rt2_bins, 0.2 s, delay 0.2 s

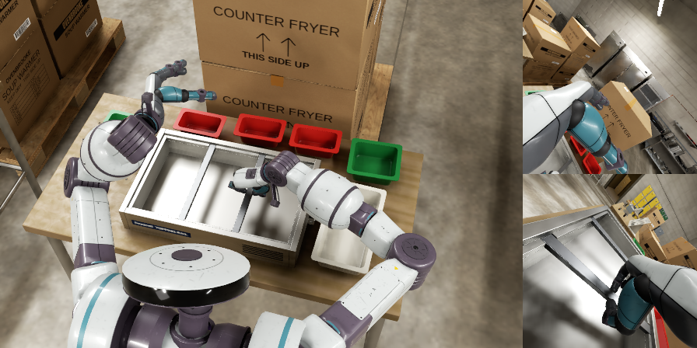R 734 67 81, 30 1 -95, 0 100 1, 5, tips 24 41 133, 26 79 134, 9 56 78. L 620 159 651, 75 -63 -20, -63 -77 8, 119, tips 21 13 152, 30 -130 154, 6 -130 154. Base. Camera -391 -318 1678, 59 18 -78, 28 -96 -2

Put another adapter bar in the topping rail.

0 128 128 130 128 128 128 237 128 127 128 128 129 128 128 128 128 128 128 128 128 128 128 0 128 128 128 128 128 128 128 128 128 128 128 128
